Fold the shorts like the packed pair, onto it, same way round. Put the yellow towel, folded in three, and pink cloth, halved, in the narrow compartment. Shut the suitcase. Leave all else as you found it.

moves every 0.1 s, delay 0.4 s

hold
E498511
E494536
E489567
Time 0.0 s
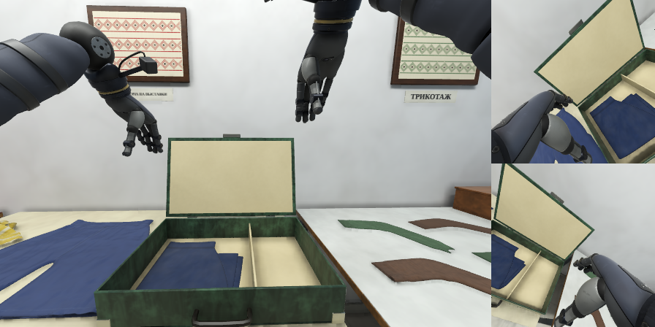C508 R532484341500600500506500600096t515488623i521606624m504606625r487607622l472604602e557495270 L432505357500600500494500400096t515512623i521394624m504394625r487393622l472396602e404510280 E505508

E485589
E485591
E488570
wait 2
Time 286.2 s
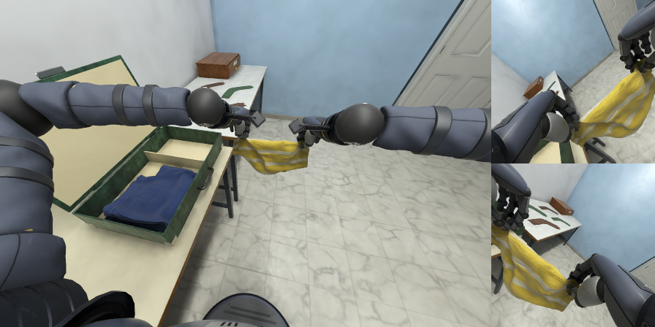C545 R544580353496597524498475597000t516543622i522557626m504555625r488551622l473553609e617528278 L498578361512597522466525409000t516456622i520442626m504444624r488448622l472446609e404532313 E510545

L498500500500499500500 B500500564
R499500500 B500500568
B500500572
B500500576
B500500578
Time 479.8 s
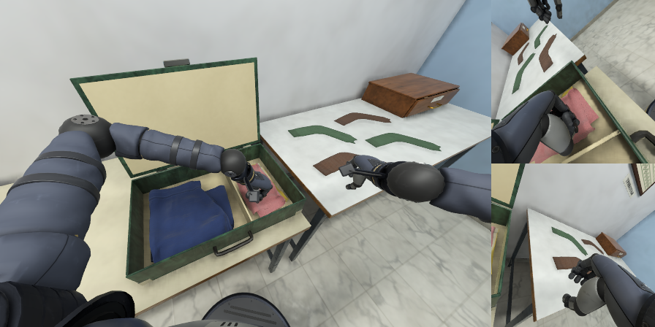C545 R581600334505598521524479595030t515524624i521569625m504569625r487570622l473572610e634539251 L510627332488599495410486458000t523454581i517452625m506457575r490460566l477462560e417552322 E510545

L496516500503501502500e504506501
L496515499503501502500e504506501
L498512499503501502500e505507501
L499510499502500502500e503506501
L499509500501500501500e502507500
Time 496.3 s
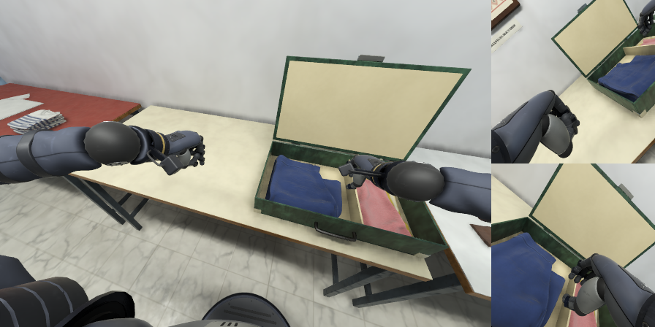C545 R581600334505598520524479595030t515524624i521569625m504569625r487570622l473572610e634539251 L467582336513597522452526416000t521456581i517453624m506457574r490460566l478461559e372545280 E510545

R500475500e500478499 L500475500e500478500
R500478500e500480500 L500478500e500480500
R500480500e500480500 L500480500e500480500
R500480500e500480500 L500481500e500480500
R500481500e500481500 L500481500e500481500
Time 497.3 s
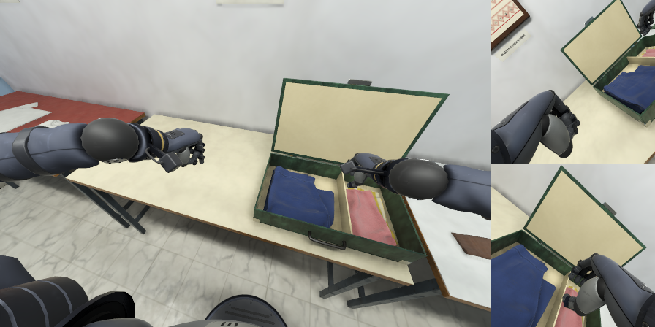C545 R581598334505598520524479595030t515524624i521569625m504569625r487570622l473572610e635539251 L467581336513597522452526416000t521456581i517453624m506457574r490460566l478461559e372545280 E510545

R500481500e500481500 L500482500e500481500
R500481500e500481500 L500481500e500481500
R500482500e500481500 L500481500e500481500
R500482499e500482500 L500482500e500482500
R500482500e500482500 L500482499e500482500
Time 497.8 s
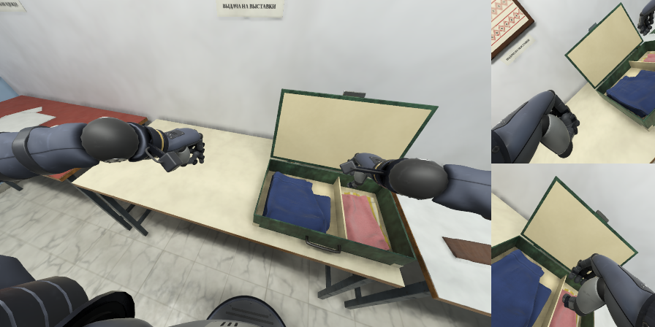C545 R581598334505598520524479595030t515524624i521569625m504569625r487570622l473572610e635539251 L467581336513597522452526416000t521456581i517453624m506457574r490460566l478461559e372545280 E510545

R500481500e500482500 L500481499e500482500
R500481500e500481500 L500481500e500481500
R500481500e500481500 L500481500e500481500
R500482500e500482500 L500482500e500482500
R500485500e500483501 L500485500e500483500
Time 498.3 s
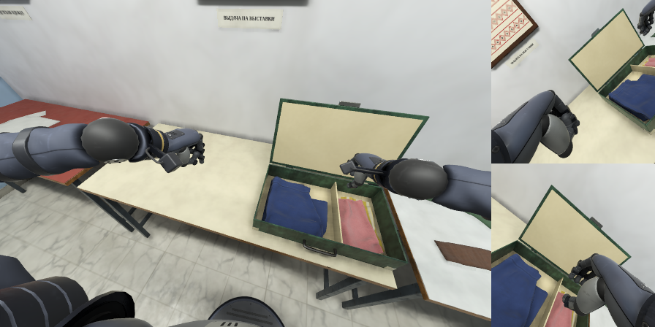C545 R581598334505598520524479595030t515524624i521569625m504569625r487570622l473572610e635539251 L467581336513597522452526416000t521456581i517453624m506457574r490460566l478461559e372545280 E510545

R500489500e500484502 L500490500e500484500
L500495500
R500499500
hold
hold
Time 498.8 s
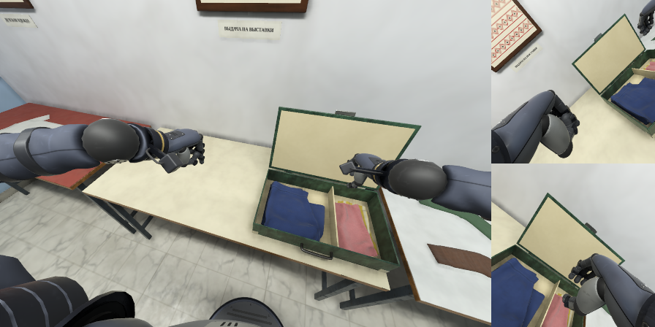C545 R581599334505598520524479595030t515524624i521569625m504569625r487570622l473572610e635538251 L467581336513597522452526416000t521456581i517453624m506457574r490460566l478461559e372544280 E510545

hold
R502496506501500500500t500499500i500501500m500501500r500501500l500501500
R504492514502500500500t500498500i500502500m500502500r500502500l500502500
R505490519503500499500
R506488522t500498500i500502500m500502500r500502500l500502500
R507486524502499499500
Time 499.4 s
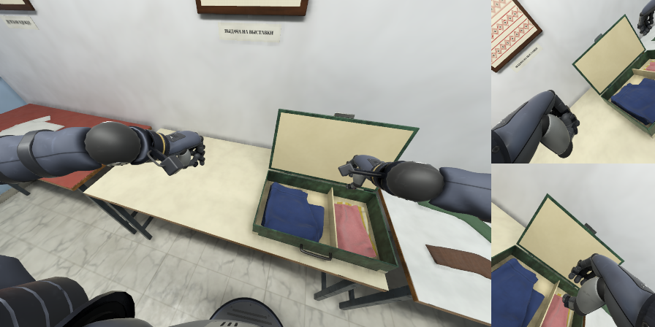C545 R581600334505598520524479595030t515524624i521569625m504569625r487570622l473572610e634539251 L467583336513597522452526416000t521456581i517453624m506457574r490460566l478461559e372544280 E510545

R508485526503499499500t500498500i500502500m500502500r500502500l500502500e495492509
R508485527503500500500e494490510
R508485528503500500500t500498500m500502500r500502500l500502500
R509484530503500499500i500501500
R509485531503500499500t500498500i500502500m500502500r500502500
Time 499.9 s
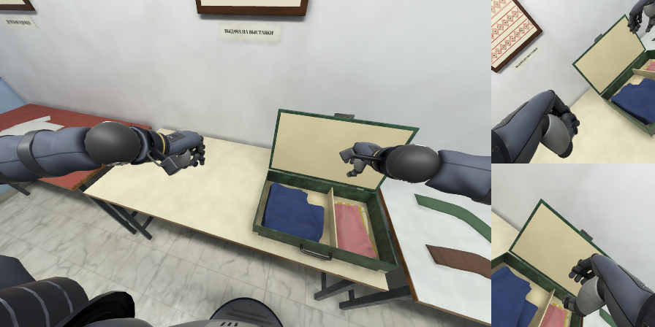C545 R584595344506597524524476594035t515522624i521572625m504572625r487572622l473574610e633537255 L467583336513597522452526416000t521456581i517453624m506457574r490460566l478461559e372544280 E510545

R509486531m500501500l500501500
R509487530503500500500t500498500i500502500m500501500l500502500
R509488530503499499500m500501500r500501500e491494514
R509490529503499499500t500498500i500501500m500502500r500502500l500502500e490494515
R508492528503500499500
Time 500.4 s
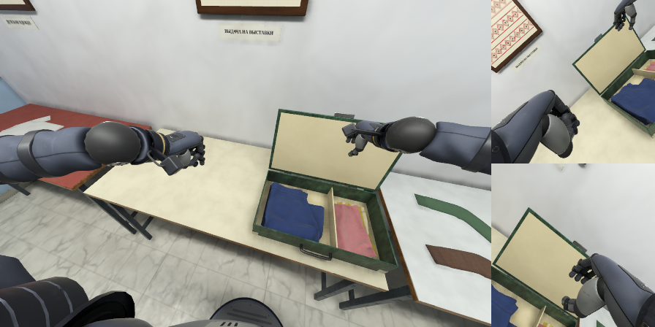C545 R588587360507596529523471593039t515520624i521574625m504574625r487575622l473577610e629533261 L467583336513597522452526416000t521456581i517453624m506457574r490460566l478461559e372544280 E510545

R508496527503500500500
R508497527503500500500
R509498527502500499500
R509499527502500499500
R508499528e486501518
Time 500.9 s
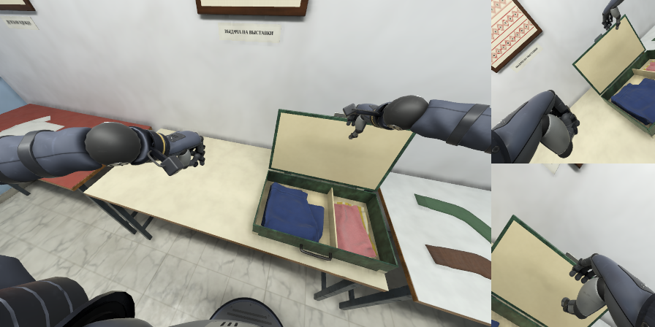C545 R594581378508594533522466592044t515517624i521576625m504577625r487577622l473579610e624531270 L467583336513597522452526416000t521456581i517453624m506457574r490460566l478461559e372544280 E510545

R508499529502500500500e484501519
R508499529502500499500e484504518
R509500527502500499500e484506518
R508498526
R508499523502501500500
